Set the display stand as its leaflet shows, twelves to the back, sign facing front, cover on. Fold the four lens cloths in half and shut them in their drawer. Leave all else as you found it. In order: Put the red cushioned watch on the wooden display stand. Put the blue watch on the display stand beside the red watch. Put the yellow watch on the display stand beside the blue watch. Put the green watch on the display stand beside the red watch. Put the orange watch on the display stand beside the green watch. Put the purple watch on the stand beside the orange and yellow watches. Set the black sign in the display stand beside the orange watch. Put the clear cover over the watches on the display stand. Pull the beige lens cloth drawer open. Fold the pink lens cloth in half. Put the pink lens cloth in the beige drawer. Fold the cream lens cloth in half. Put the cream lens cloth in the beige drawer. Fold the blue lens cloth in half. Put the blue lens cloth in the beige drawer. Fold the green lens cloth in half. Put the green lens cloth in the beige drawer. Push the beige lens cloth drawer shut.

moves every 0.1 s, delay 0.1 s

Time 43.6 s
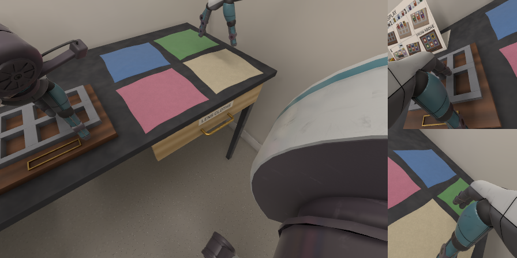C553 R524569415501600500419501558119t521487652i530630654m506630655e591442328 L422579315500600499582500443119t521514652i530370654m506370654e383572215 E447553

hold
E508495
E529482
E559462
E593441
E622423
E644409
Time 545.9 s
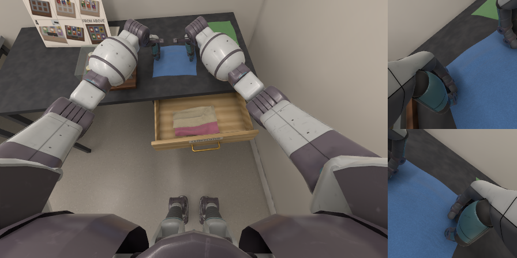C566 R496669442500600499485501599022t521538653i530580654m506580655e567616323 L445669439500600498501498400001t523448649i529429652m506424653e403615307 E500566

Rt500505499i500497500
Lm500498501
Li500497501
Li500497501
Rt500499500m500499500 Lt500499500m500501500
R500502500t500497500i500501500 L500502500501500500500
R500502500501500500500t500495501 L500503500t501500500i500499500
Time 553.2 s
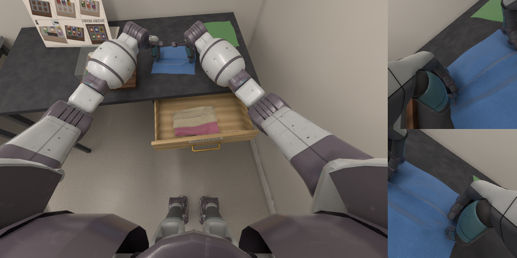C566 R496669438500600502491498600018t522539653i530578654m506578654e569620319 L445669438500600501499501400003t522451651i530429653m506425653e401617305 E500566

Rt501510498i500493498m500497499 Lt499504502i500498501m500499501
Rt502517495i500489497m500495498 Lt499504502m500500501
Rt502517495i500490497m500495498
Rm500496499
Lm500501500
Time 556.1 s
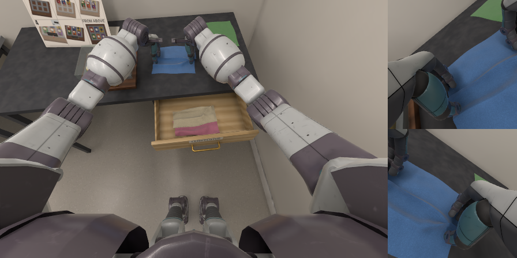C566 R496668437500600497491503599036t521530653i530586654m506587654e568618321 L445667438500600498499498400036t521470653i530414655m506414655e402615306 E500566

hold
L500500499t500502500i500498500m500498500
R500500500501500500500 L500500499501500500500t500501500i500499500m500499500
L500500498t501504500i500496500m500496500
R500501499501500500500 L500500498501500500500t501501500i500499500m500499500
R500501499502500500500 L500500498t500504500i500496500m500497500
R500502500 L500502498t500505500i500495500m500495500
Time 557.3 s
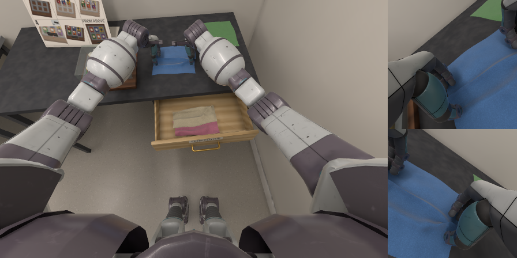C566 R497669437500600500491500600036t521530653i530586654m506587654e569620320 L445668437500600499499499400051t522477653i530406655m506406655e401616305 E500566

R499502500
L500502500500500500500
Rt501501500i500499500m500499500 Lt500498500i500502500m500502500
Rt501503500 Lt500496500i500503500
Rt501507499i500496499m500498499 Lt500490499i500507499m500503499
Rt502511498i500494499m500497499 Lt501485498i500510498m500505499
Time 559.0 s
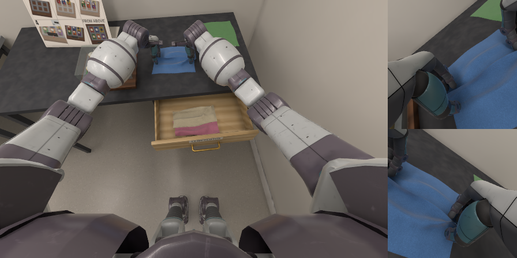C566 R496669437500600500491500600024t522537653i530582655m506582654e568620320 L445669437500600500499500400032t522467653i530416655m506413655e401616305 E500566

Rt500496501i500499500m500499500 Lt501483495i500511497m500506498
Rt500495501m500499500 Lt501488497i500508498m500506499
Rt500498500 Lt500492498i500505499m500505499
Rt500506499i500495499m500498500 L500499500t500496499i500504499m500504499
Rt501513497i500491498m500496499 Lt500497499m500504499
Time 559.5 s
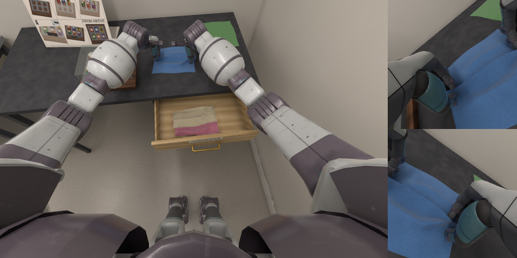C566 R496669437500600500491500600025t521536653i530581655m506582654e568620320 L445669437500600499499499400004t523448649i530427652m506420653e401617305 E500566

Rt502518495i500488496m500494498 Lt500500501i500502500m500502500
Ri500491497m500494498 Lt500499500
R500500500t501509497i500493498 Lt500498500i500503500m500501501
R500499500 L500500500t500496499i500504499m500502500
Rt501508498i500492498m500498500 L500500500t500494499i499506499m500503500
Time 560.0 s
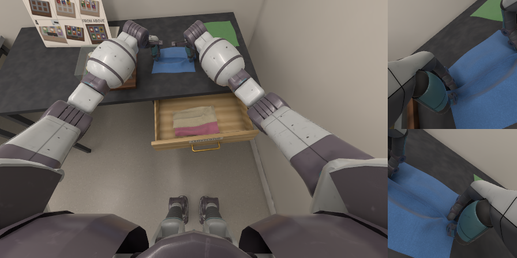C566 R496669437500600500491500600007t522547650i530574653m506575652e569620319 L445669437500600499499499400002t523448650i530428653m506423653e401616305 E500566

Rt501509498 Lt500493498m500503499
R500500500i500491498m500498500 L500500500t500493498i500507498m500503500
Rt502510497i499490497m500497499 Lt501492497i500508497m500503499
R500500500t502510497
Rt503511497i499489497m500497500 Lt501491497
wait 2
Rt503512496i500488496m501497499 Li500509497
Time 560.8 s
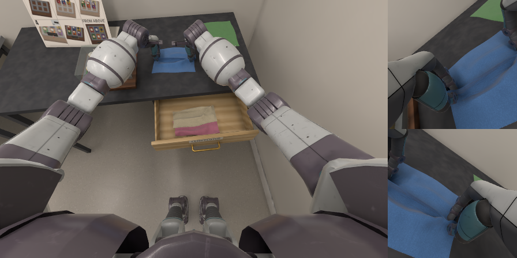C566 R496669437500600500491500600004t520548651i530574654m506571653e569620320 L445668437500600500499500400000t523447650i530428653m506428652e401616305 E500566

Lm501501500
hold
Ri500488496
Lm500502500
hold
Rt503513496
Lt500491497
Ri499488496
Rm500497499 Li499510497
Lt500491497
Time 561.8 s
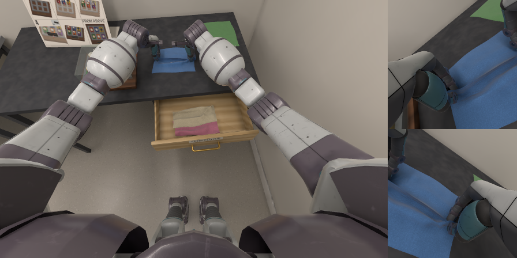C566 R496669437500600500491500600001t520549651i530569653m506572653e569620320 L445668437500600500499500400000t523447650i530428653m506429652e401616305 E500566

hold
R500498500i500491497 L500498500t501490497
R500494500 L500494500t501490496m500502499
R499491501t503513496 L500491500i500511496
R499490501m500495498 L500490500t501490496e496494502
R499491500 L499492500m500501500
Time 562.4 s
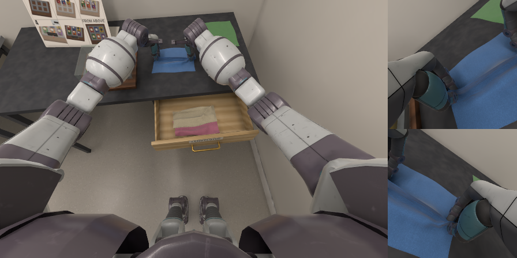C566 R496667437500600500491500600001t520549651i530568653m506572653e569620320 L445666437500600500499500400000t523447651i529428654m506430652e401616305 E500566

R500492499 L499491500
R500493499 L500492500
R500492500 L500491501
R499493501 L500493501
hold
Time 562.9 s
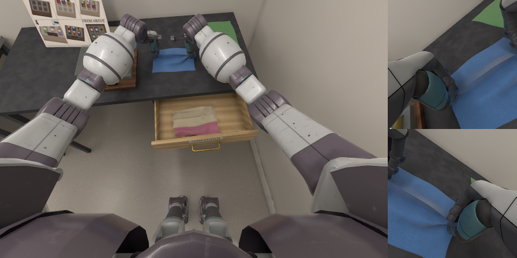C566 R496662437500600500491500600001t520549652i530569653m506572654e569619321 L445662437500600500499500400000t523447651i530428654m506431652e399614306 E500566

hold
hold
hold
hold
hold
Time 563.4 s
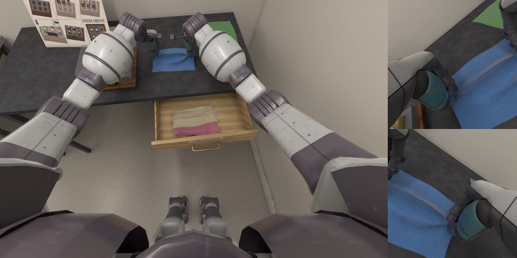C566 R496662437500600500491500600001t520549652i530569653m506572654e569618321 L445661437500600500499500400000t523447651i530428654m506431652e399614306 E500566

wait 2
R500499500 L500499499
R501497499 L500498499
R501492498 L500492498
R501487497e507497502 L501486497
R502481496 L502481495
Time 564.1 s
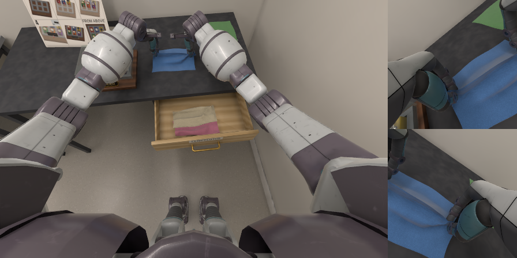C566 R496659437500600500491500600001t520549652i530569653m506572654e569618321 L445659436500600499499499400000t523447651i530428654m506431652e399614306 E500566

R503478494 L503479492
R505476490500499500500 L504477488
R506475486500498500500 L505476484500499500500
R507476483 L506477480
R507477481499498500500 L507477477500499500500
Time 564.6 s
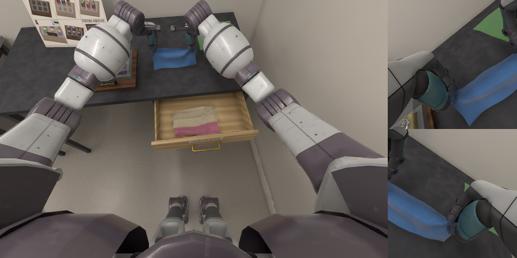C566 R498647432500600501489499599001t520549652i530569653m506572654e575617321 L447647431500600500500500400000t523447651i530428654m506431652e395612304 E500566

R509481477499498500500 L509481473500499500500
R511487473500498500500 L510487469500499500500e488502488
R513494468500498500500 L513494464500499500500
R514496465500497500500e528509481 L514496462500499500500
R515498463500497500500e529509479 L515498460500499500500
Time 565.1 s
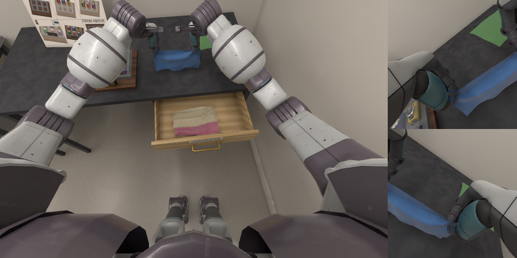C566 R504640418500600502485498599001t520549652i530569653m506572654e585621316 L453640415500600502502502400000t523447651i530428654m506431652e389614298 E500566

R516499463500498500500e529510477 L515499459500499500500
R516500462500498500500e527510476 L515500459500499500500
R515500463500498500500e527508476 L515500459500499500500
R515499463500497500500 L515498460501499500500
R515500463500497500500 L515499460500499500500
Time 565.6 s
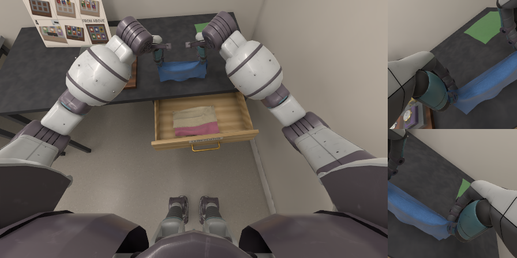C566 R512639399499600504481496598001t520549652i530569653m506572653e600625304 L462639395500600504504504400000t523447651i530428654m506431652e385619288 E500566

R515501463500498500500 L515500460500498500500
R515501463501498500500 L515501460
R514504465501498500500 L514504462501499500500e497508485
R514508467501498501500 L513507464502499500500
R513512470502498501500 L512511467502499501500
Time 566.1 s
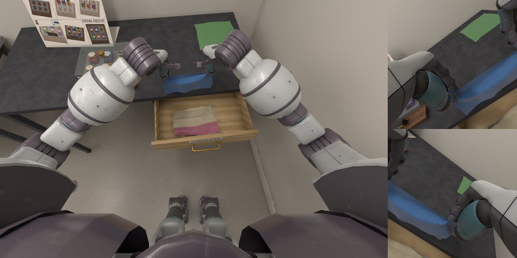C566 R520640380499600507477493597001t520549652i530569653m506572653e613628291 L469639375500600507506507400000t523447651i530428654m506431652e384624279 E500566

R512514471503498500500 L511514469502499501500
R511516472503498500500 L511515471503499500500
R510517474503499501500e522499469 L510517472503500500500
R509519479503499501500e519499471 L508519477503500500500
R507522484503499501500 L505521483504500501500
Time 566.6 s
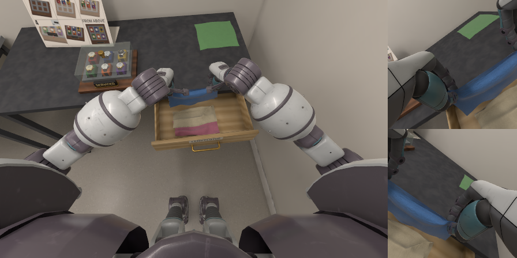C566 R526647366497599512474487596001t520549652i530569653m506572653e625630274 L476647359499599512507512401000t523447651i530428654m506431652e384629268 E500566

R505525489503499501500 L504524488504500501500e497505481
R503525492504500501500 L503524492504500500500e497504483
R502523494504500501500 L502522494504500500500e498504484
R502520494503500501500 L501520494503500500500e499504485
R502511497503500500500 L501512497e499502491
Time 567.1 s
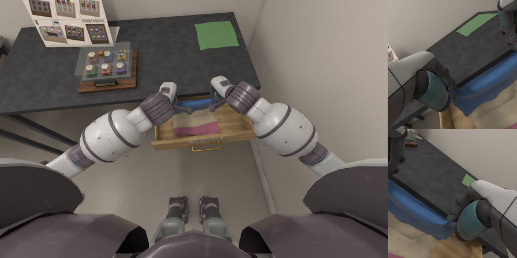C566 R528659361495598518474481595001t520549652i530569653m506572653e630631261 L478659354498598519507519402000t523447651i530428654m506431652e384632258 E500566

R501506499 L500506499501500500500e499500496
hold
hold
L500500500
hold
